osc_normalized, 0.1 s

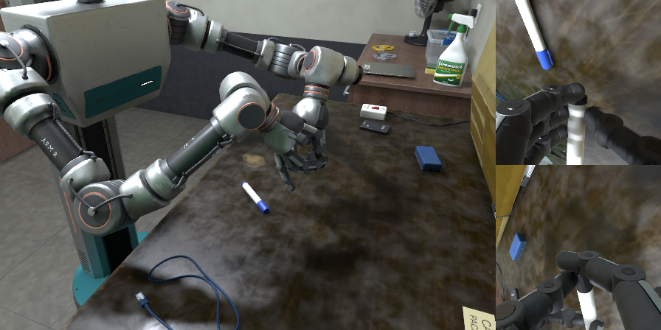R 653 47 916, 52 50 -69, -23 -70 -67, 11, tips 0 -11 144, 23 -9 140, 0 17 147, -23 77 145. L 592 109 870, 5 -48 -87, 71 63 -30, 11, tips 0 14 144, 23 -4 145, 0 -15 147, -23 -14 147. Base. Camera 910 -650 1340, -45 73 -52, 85 53 1

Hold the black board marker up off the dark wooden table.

[0.009, -0.002, 0.006, 0.000, 0.000, 0.000, 1.00, 0.000, 0.000, 0.000, 0.000, 0.000, 0.000, 0.000, 0.000, 0.000, 0.000, 0.000, 0.000, 0.000, 0.000, 0.000, 0.000, 0.000, 0.000, 1.00, 0.000, 0.000, 0.000, 0.000, 0.000, 0.000, 0.000, 0.000, 0.000, 0.000, 0.000, 0.000, 0.000, 0.000, 0.000]
